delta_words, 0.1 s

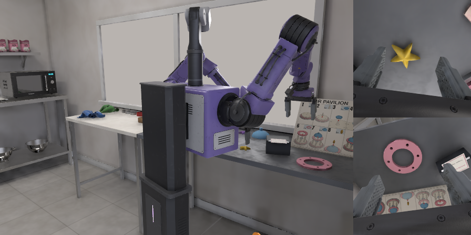R 537 254 1186, 14 98 16, -75 0 66, 94. L 346 450 1469, 8 99 7, -64 0 77, 80. Base. Camera 505, 0 21 98, 100 2 0

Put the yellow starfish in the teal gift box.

R right 0 tipaway 0 L right 2 down 3 away 1 tipaway 0
